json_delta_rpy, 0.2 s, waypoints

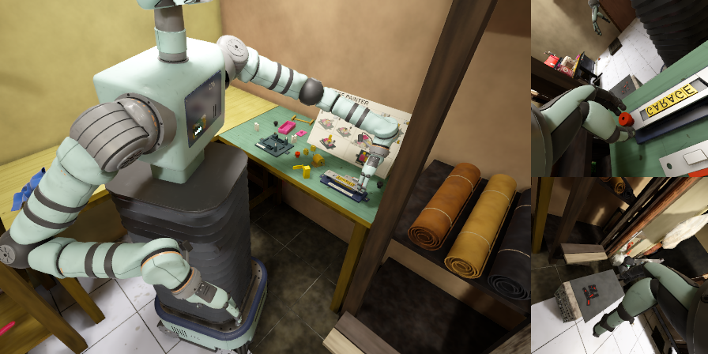R 242 -321 65, 0 0 -100, 100 0 0, 81, tips 13 -10 103, 18 89 104, 3 90 105. L 541 244 57, 0 0 -100, 21 98 0, 31, tips 13 -17 105, 20 -61 106, 6 -61 105. Base. Camera 439 -581 725, -23 73 -64, 95 30 0

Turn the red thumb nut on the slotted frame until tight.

{"right": {"position": {"x": -0.9, "y": 0.6, "z": 0.3}, "rotation": {"roll": 0.0, "pitch": -0.2, "yaw": 0.1}}, "left": {"position": {"x": -0.6, "y": 1.8, "z": -0.9}, "rotation": {"roll": 0.4, "pitch": -0.1, "yaw": 42.4}, "thumb": {"thumb_x": -0.1, "thumb_y": 0.2, "thumb_z": 0.0}, "index": {"index_x": 0.0, "index_y": -0.1, "index_z": 0.0}, "middle": {"middle_x": 0.0, "middle_y": -0.1, "middle_z": 0.0}}, "base": {"forward": 0.2, "left": 0.1, "turn_left": 0.0}}
